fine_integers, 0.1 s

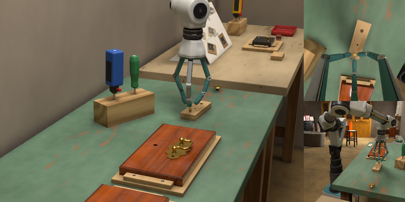R 501 -143 896, 0 0 -100, -96 27 0, 23, tips 0 -18 200, 16 9 199, -16 9 199. Base. Camera -45 1257 1428, 41 -85 -33, -90 -44 1
50076,-14341,89627,-19021,24984,80,2343,0,-1798,19972,1592,915,19926,-1551,914,19934,0,0,0

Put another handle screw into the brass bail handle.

50001,-14296,87817,-19044,25005,-21,2084,0,-1604,19926,1437,804,19881,-1388,814,19886,-5,2,0
